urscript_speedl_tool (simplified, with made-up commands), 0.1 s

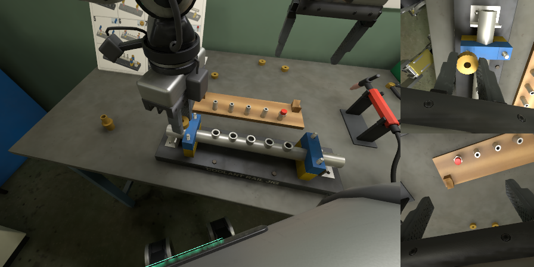R 220 171 333, 3 99 10, -96 0 29, 99. L -35 241 209, 0 100 1, 40 0 92, 26. Base. Head -17 54. Camera 388, 0 80 59, 100 0 0

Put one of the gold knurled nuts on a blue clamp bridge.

right: speedl(in_tool([0.000, 0.000, 0.000, 0.00, 0.00, 0.00]), a=5)
right: rq_move(26)
left: speedl(in_tool([-0.037, 0.002, 0.041, 0.09, 0.00, -0.34]), a=5)
left: rq_move(253)
set_base([0.000, 0.000, 0.00])
set_head([0.00, 0.00])
